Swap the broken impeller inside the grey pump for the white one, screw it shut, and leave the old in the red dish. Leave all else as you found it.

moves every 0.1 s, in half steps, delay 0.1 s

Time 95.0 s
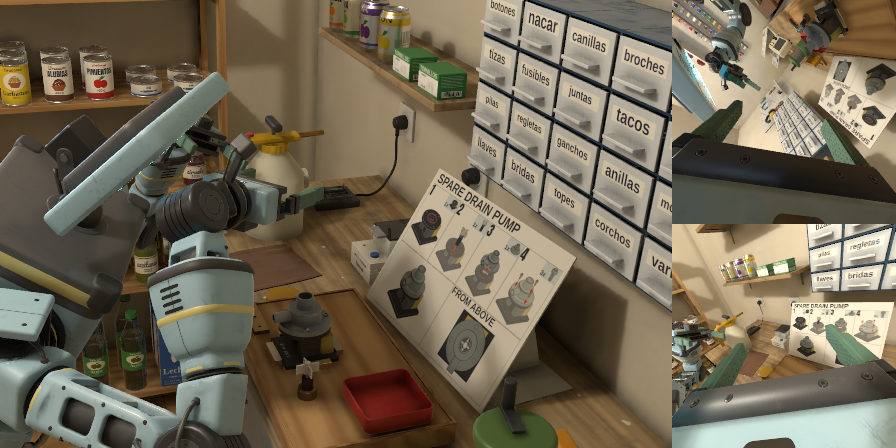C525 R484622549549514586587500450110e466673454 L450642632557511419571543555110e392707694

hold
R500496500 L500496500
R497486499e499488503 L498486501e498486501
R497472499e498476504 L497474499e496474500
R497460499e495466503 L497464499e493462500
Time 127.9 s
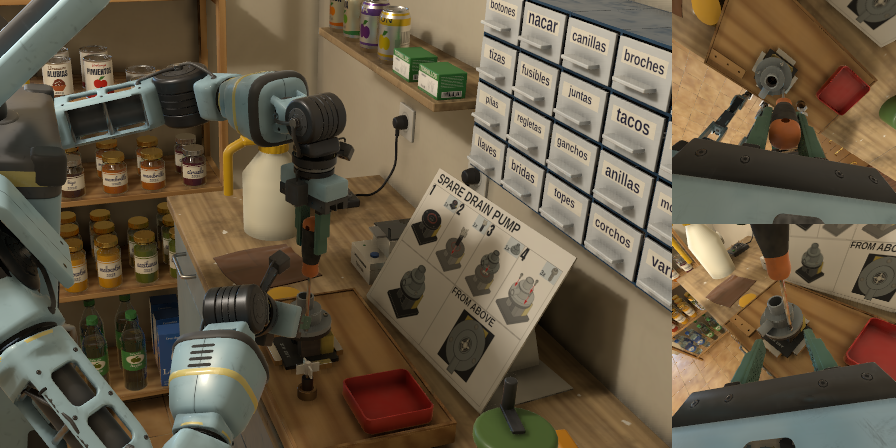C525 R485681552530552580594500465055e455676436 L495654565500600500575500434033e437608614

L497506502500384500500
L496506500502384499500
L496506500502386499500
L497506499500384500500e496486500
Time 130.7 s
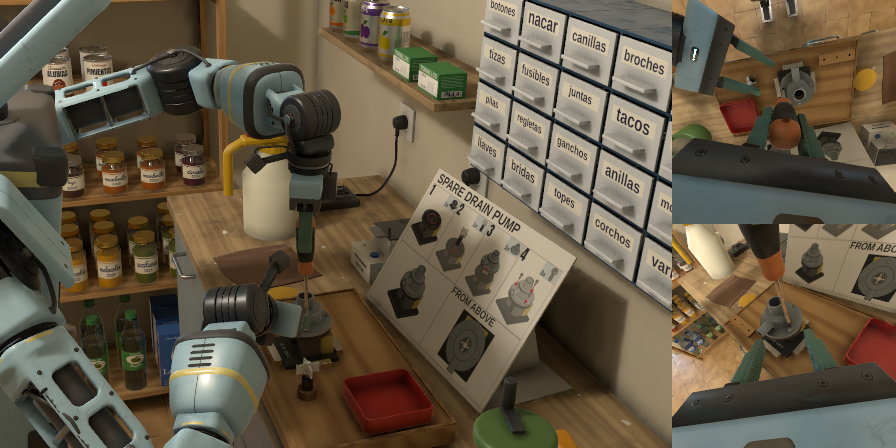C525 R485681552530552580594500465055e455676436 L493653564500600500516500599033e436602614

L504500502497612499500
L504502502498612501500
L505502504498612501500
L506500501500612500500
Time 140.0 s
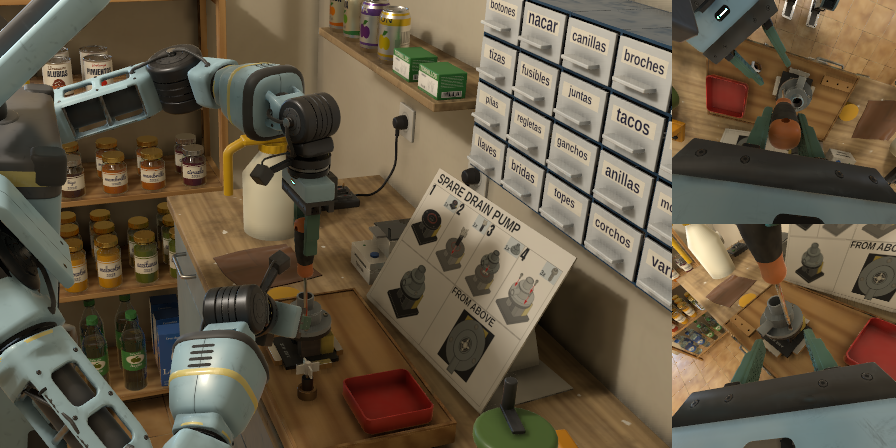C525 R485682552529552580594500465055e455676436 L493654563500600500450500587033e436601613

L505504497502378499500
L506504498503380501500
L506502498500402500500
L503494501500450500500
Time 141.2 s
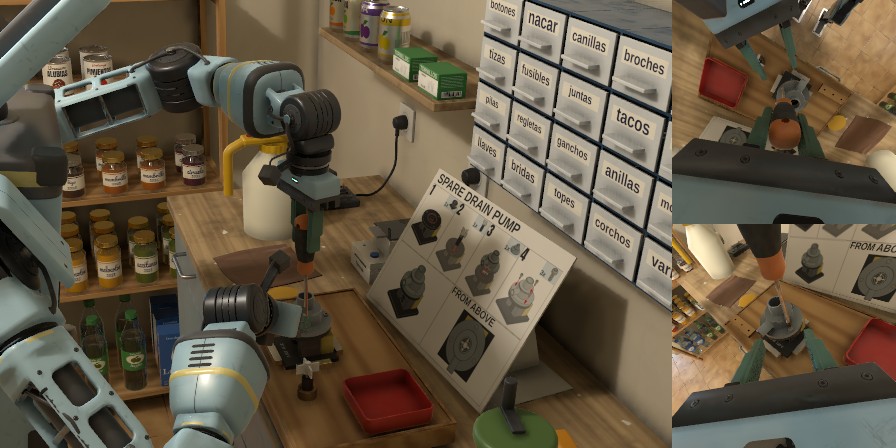C525 R485681552530552580594500465055e455676436 L493652563500600500451500587033e435601613

L502500506500618500500
L502500506498616501500e499506503
L503502505498612501500
L505500504499612498500
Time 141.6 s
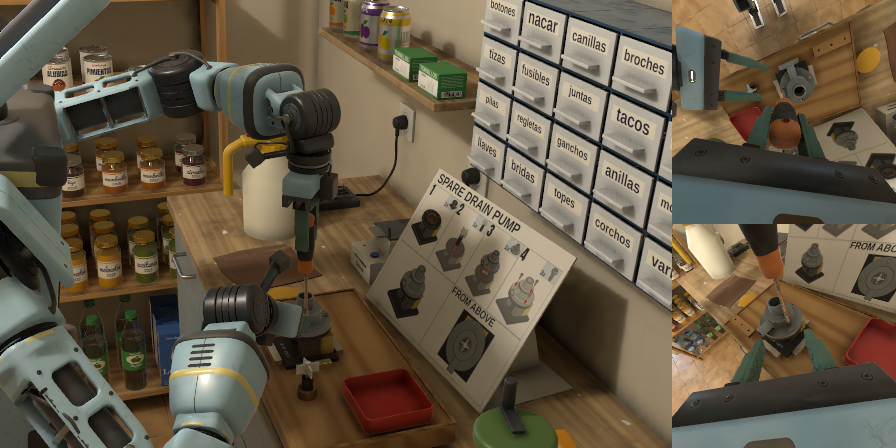C525 R485681552530552580594500465055e455676436 L493653565499600500537500593033e436603615

L504502502497614499500
L504498502498612501500
L506500501500612500500
L506502498500614500500
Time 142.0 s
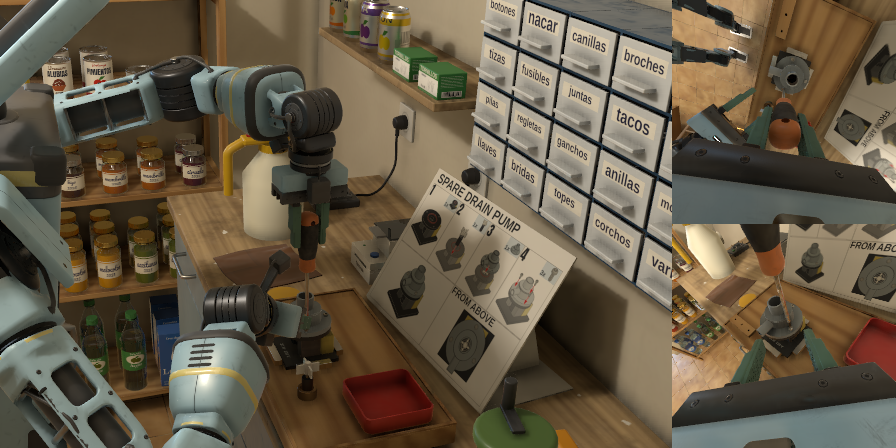C525 R485681552530552580594500465055e455676436 L494653565500600500594500534033e436606615

L504500500500614500500
L503500498498612501500
L504500495498612501500
L504500495500612500500
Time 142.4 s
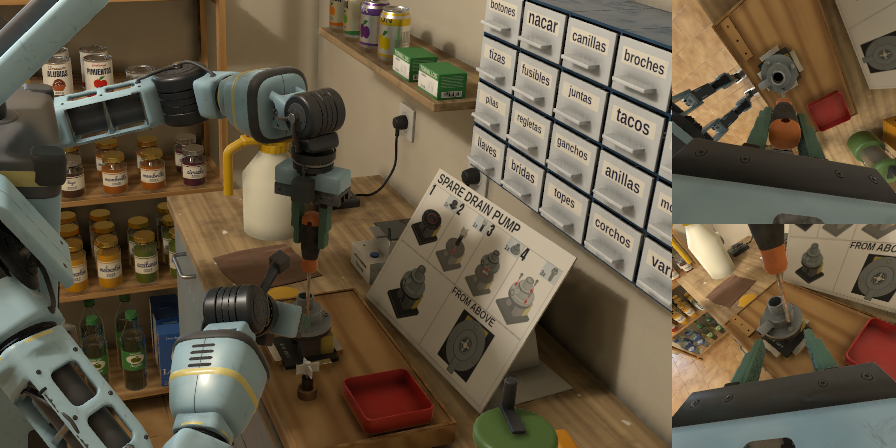C525 R485681552530552580594500465055e455676436 L495653565500600500592500461033e437608614

L501500494499614498500
L501500494497616499500
L500500496500614500500
L500506496500578500500
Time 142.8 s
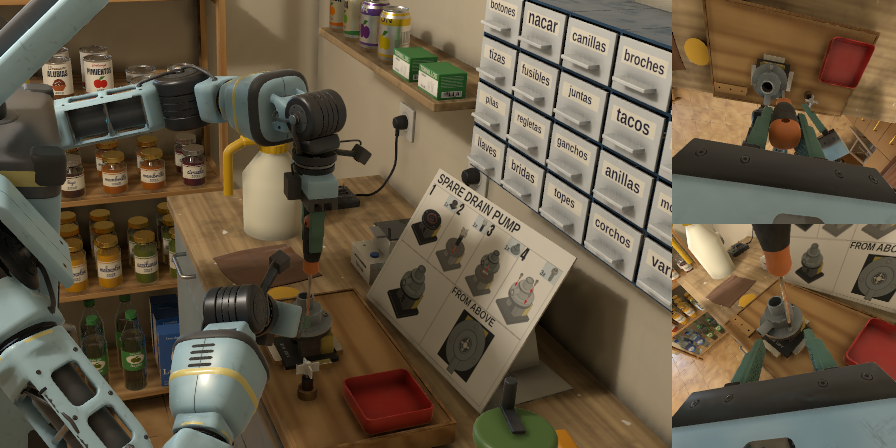C525 R485681552530552580594500465055e455676436 L496653564500600500520500402033e438610613

L499512498500530500500
L500510500500506500500
hold
hold
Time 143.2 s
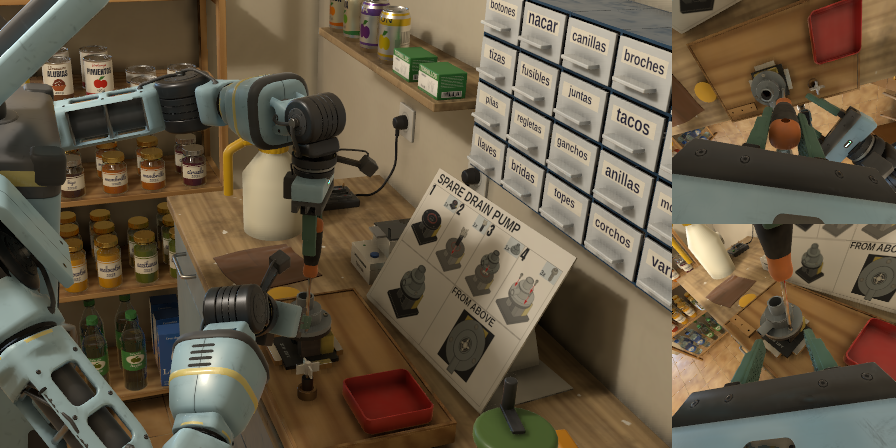C525 R485681552530552580594500465055e455676436 L495654564500600500485500401033e438611613

L501506502500450500500
L500506504500400500500
L500506507500382500500e497490507
L499506506500384500500
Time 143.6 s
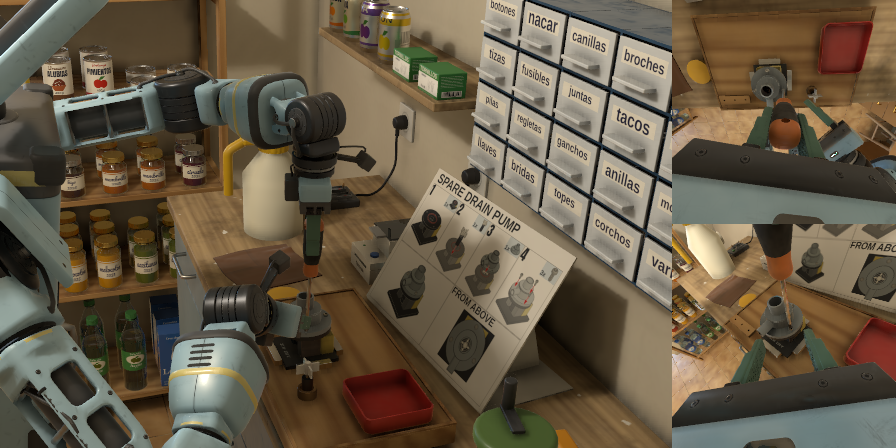C525 R485681552530552580594500465055e455676436 L495654564500600500520500402033e438610613

L498506504500384500500
L498506504501386502500
L497504502501386502500
L494504502500384500500
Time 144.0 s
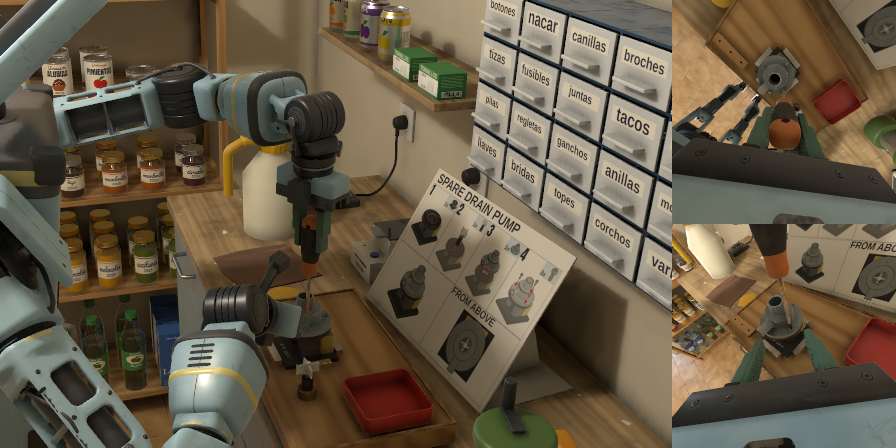C525 R485681552530552580594500465055e455676436 L495654565500600500587500451033e437608614

L494504502502384499500
L494504499500386500500
L494504499500386500500
L496504498500384500500
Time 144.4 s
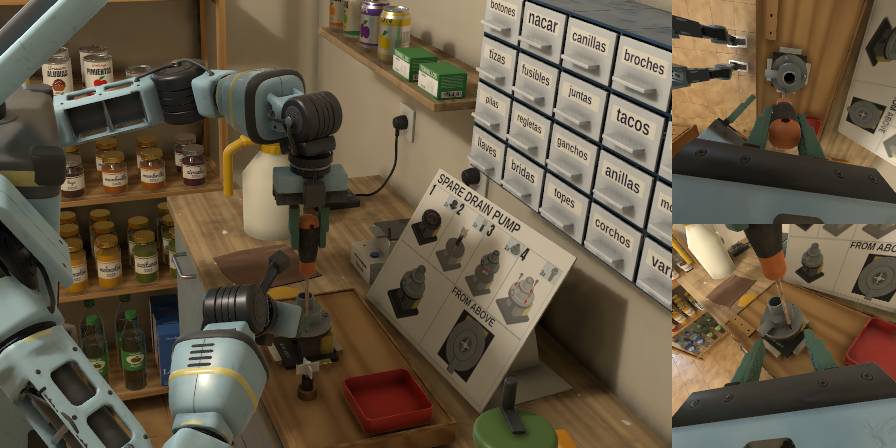C525 R485681552530552580594500465055e455676436 L494654565500600500597500524033e436607615

L498504497501384502500
L497504495501384502500
L497504495502386499500
L498504494502386499500e498484497
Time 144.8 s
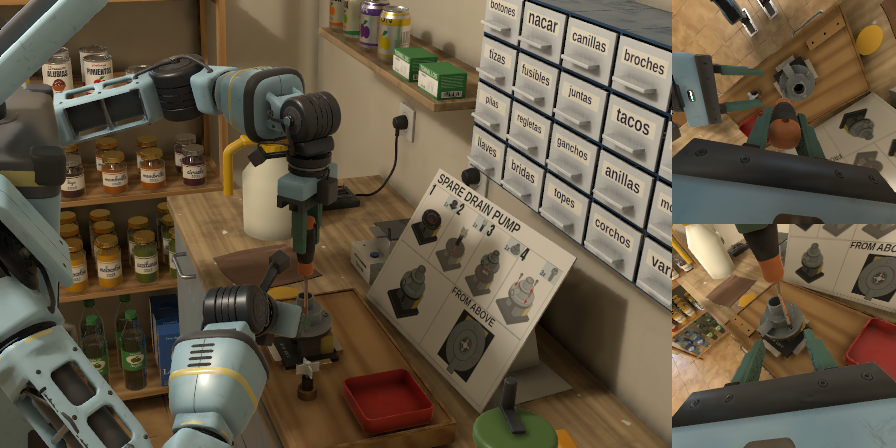C525 R485681552530552580594500465055e455676436 L493654565500600500536500593033e436605615

L501504494500384500500
L501504494500382500500
L503504493503380501500
L504504495503378501500
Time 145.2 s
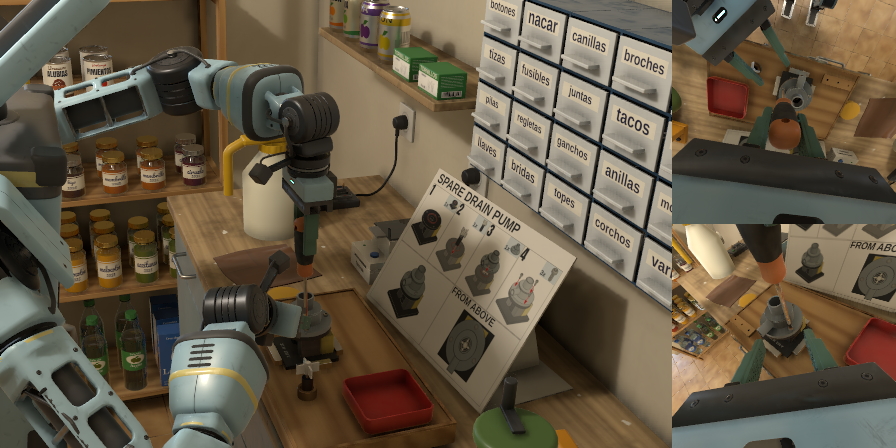C525 R485681552530552580594500465055e455676436 L493654563500600500453500588033e436601614

L505504497500378500500
L506504498500380500500
L506504498500398500500
L502504499500444500500
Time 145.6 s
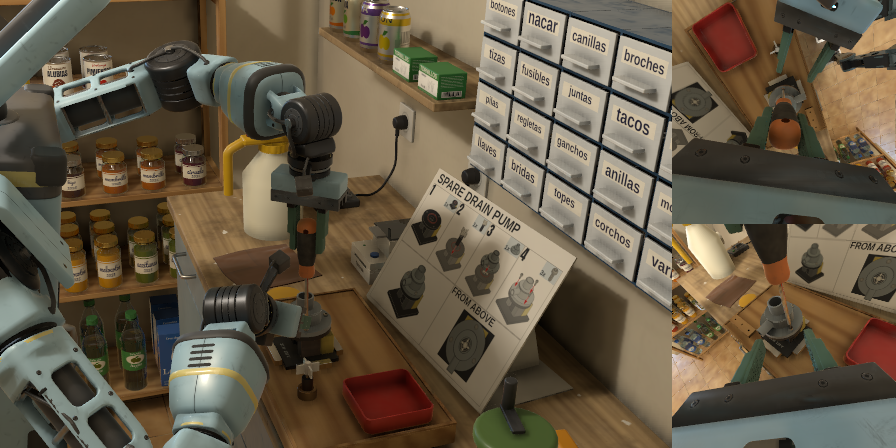C525 R485681552530552580594500465055e455676436 L494654562500600500402500518033e435599611

hold
L500504500500496500500
hold
hold
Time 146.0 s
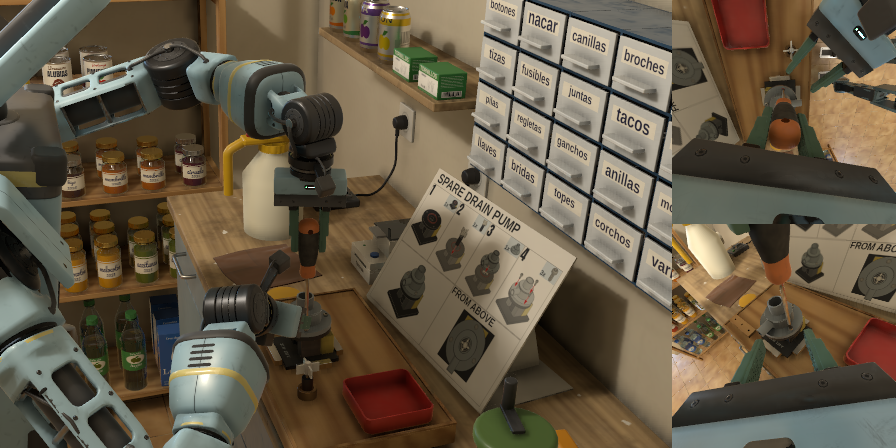C525 R485681552530552580594500465055e455676436 L494654562500600500400500493033e435598611

L502500499
L502496499500502500500
L503488501500518500500
L506484501500540500500
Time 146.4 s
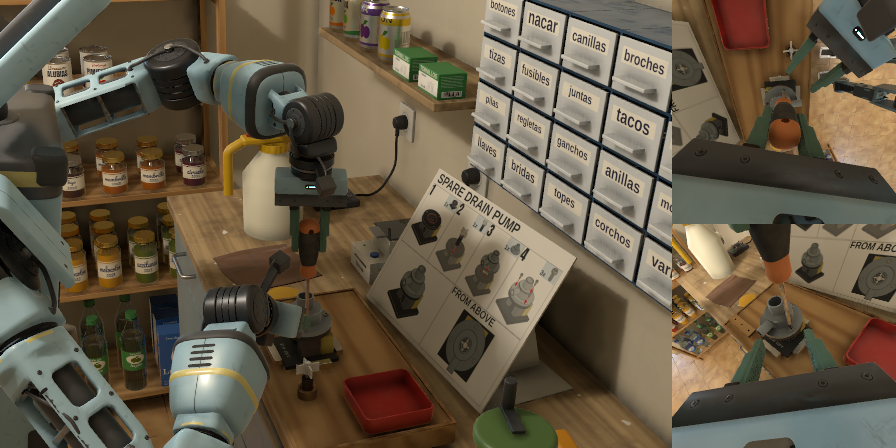C525 R485681552530552580594500465055e455676436 L495653562500600500400500496033e435598611

L508490502500568500500
L511498502500592500500
L512500504498602501500
L512500504498604501500
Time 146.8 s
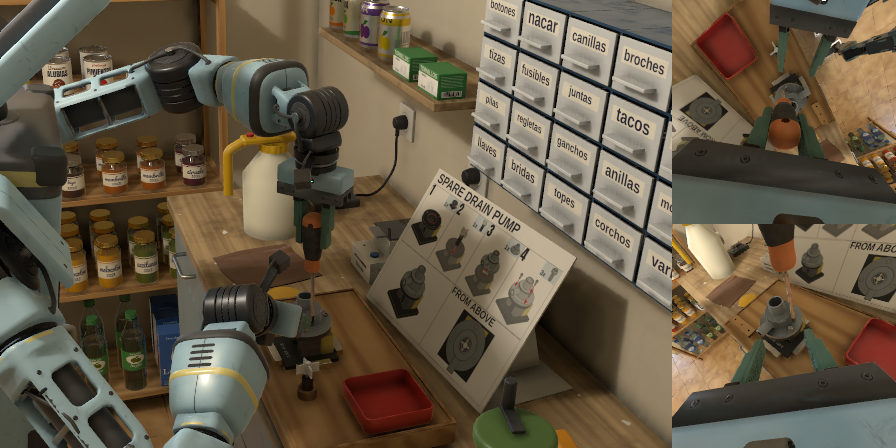C525 R485681552530552580594500465055e455676436 L496651563500600500413500550033e436599610

L513498506499604498500
L513498506499604498500
L514500507500606500500
L514502507500606500500
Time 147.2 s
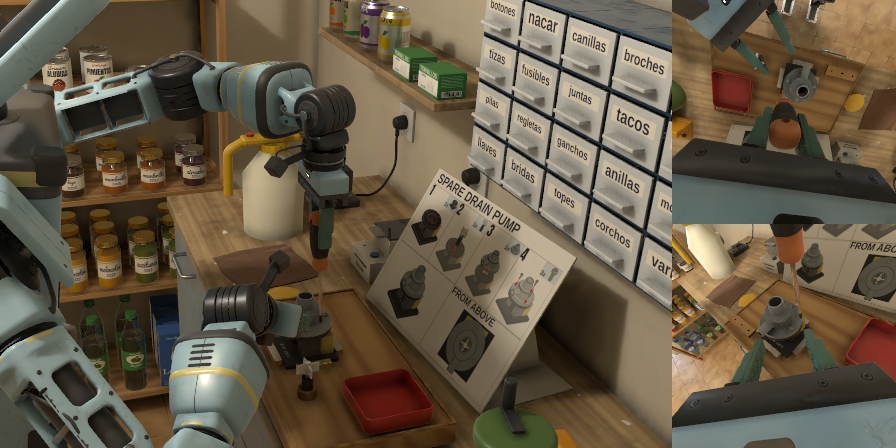C525 R485681552530552580594500465055e455676436 L499651564500600500465500594033e437602609

L514500510498604501500
L512500511498602501500
L511500514499604498500
L511502517499604498500
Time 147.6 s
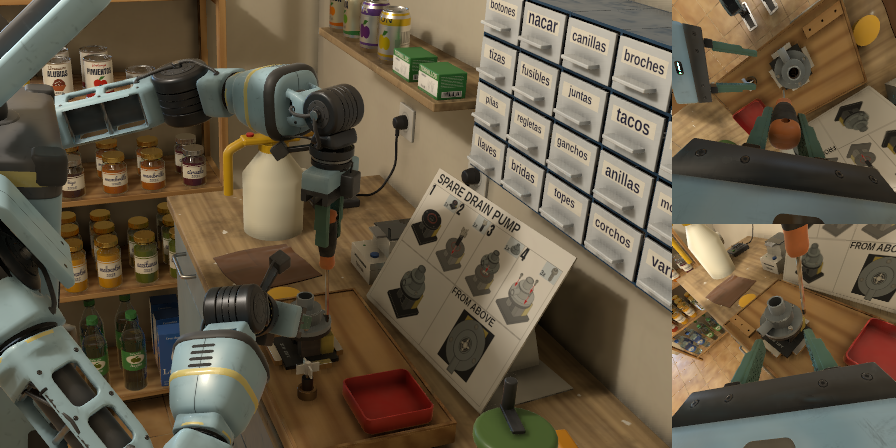C525 R485681552530552580594500465055e455676436 L502651566499600500542500591033e438605607

L509502518500606500500
L506502517500604500500
L503502515498604501500
L501502516498604501500e497500507
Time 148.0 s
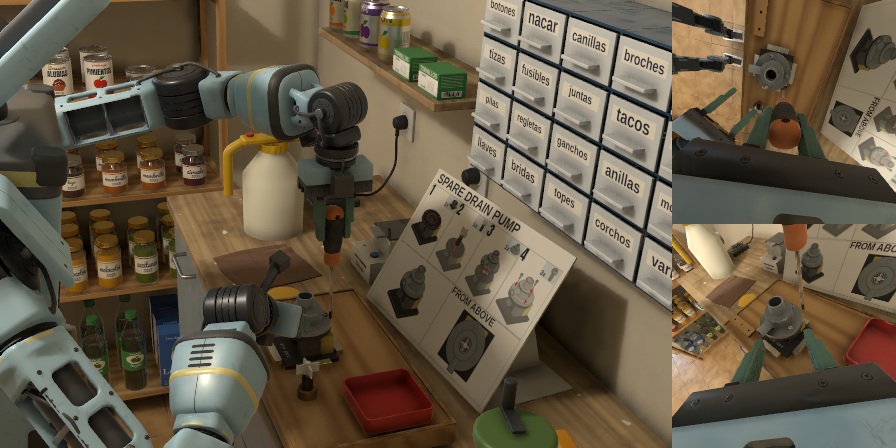C525 R485681552530552580594500465055e455676436 L504652570500600500597500524033e438607609

L501502516500604500500e497498509
L500500514500606500500
L499504513500604500500
L499500513500604500500
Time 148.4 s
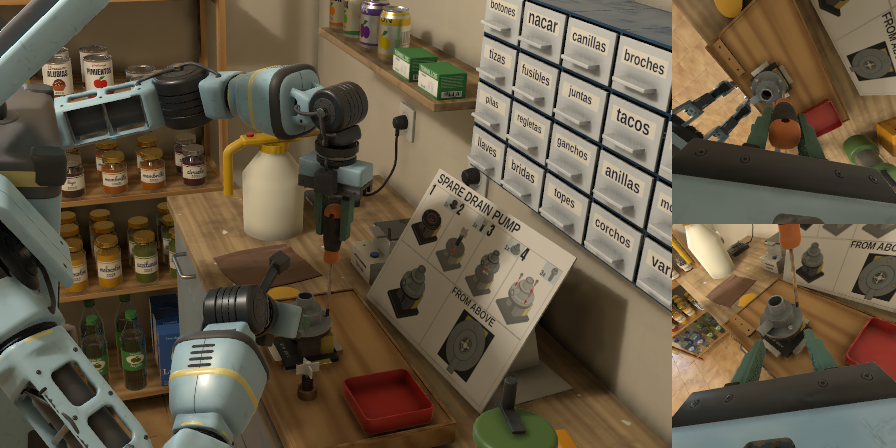C525 R485682552529552580594500465055e455676436 L504652573500600500585500448033e438607611

L498502511498604501500
L498502511498600501500
L497502509500584500500
L497502507500560500500
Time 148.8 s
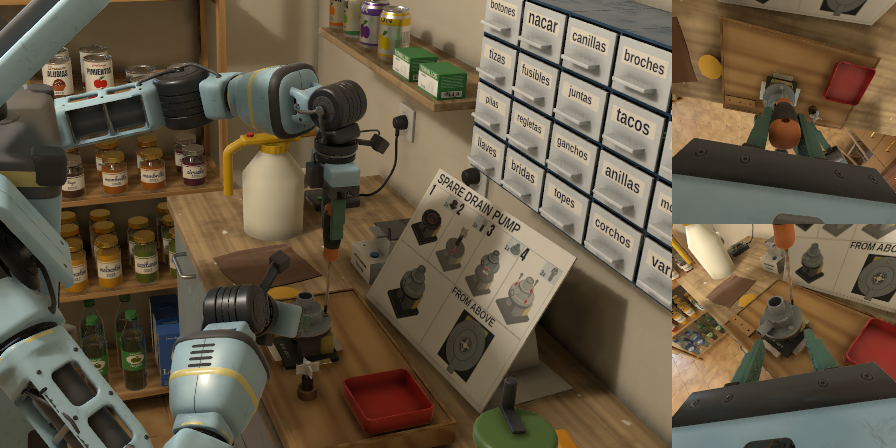C525 R485681552530552580594500465055e455676436 L503652576500600500534500406033e437609613

L499500503500532500500
hold
hold
hold
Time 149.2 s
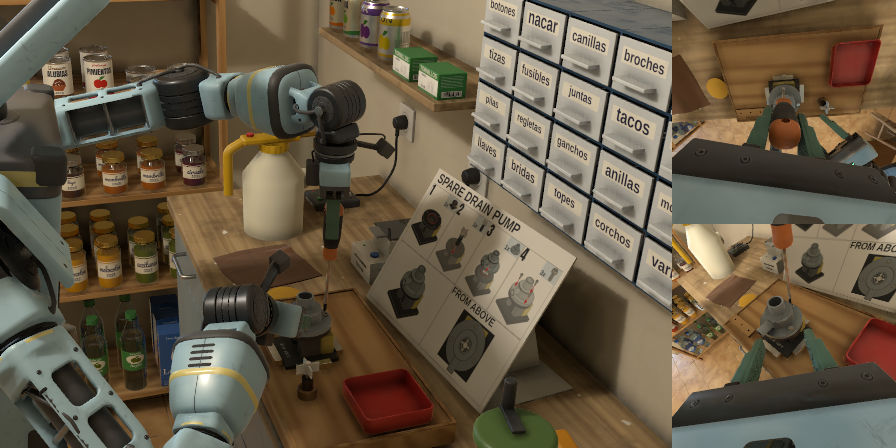C525 R485681552530552580594500465055e455676436 L503653577500600500505500400033e437609614

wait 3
L502502499
L503506501
L503512501
L500516500
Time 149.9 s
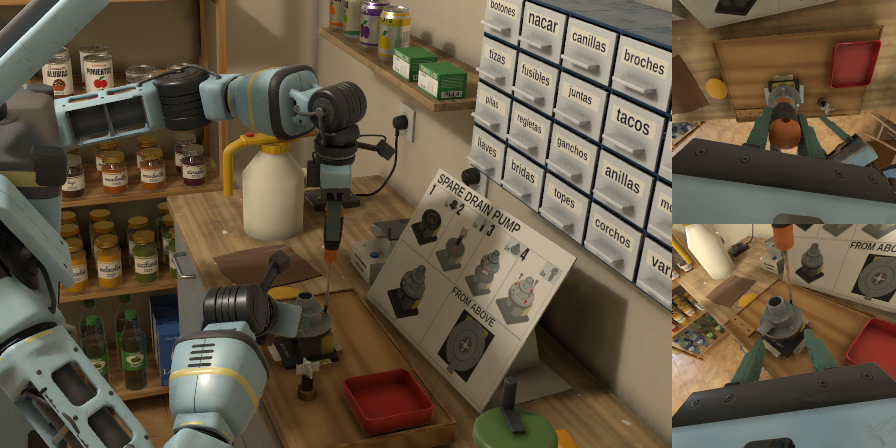C525 R485681552530552580594500465055e455676436 L503654577500600500506500400033e437609614

hold
hold
hold
hold
L499508503500452500500
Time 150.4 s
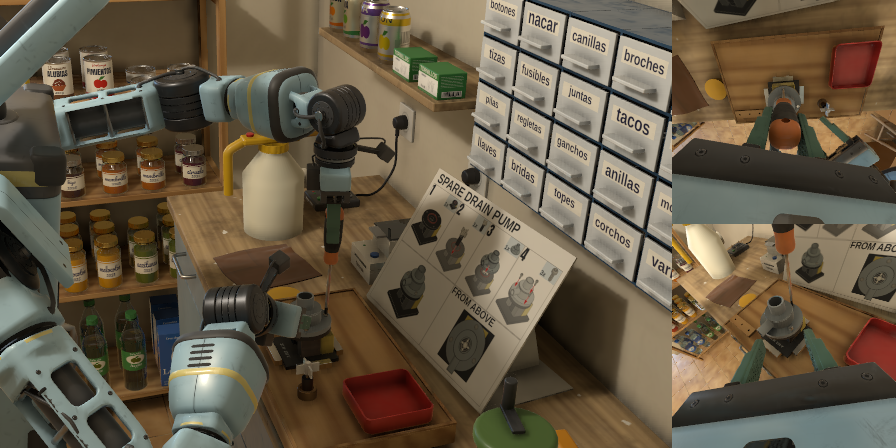C525 R485681552530552580594500465055e455676436 L503655577500600500506500400033e437610614

L499508506500402500500
L499506506501386502500
L498506504501384502500
L497506502500386500500
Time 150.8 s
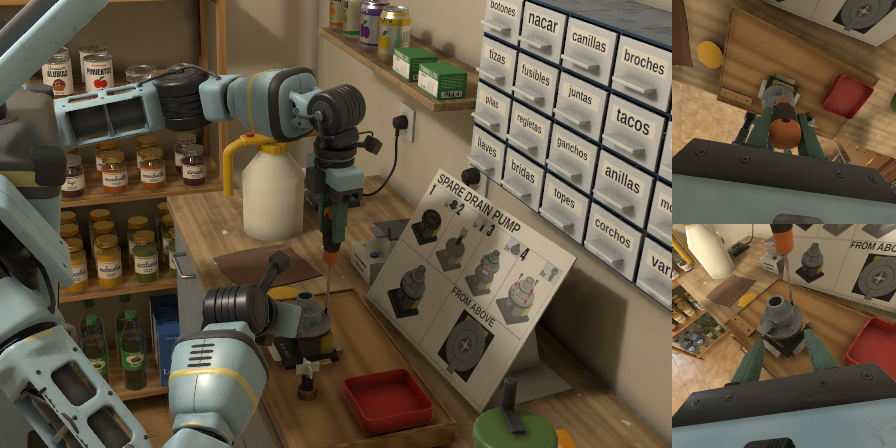C525 R485681552530552580594500465055e455676436 L503655578500600500559500419033e437610615

L495506503500386500500
L496506500500386500500
L496506500500388500500
L494506499500386500500
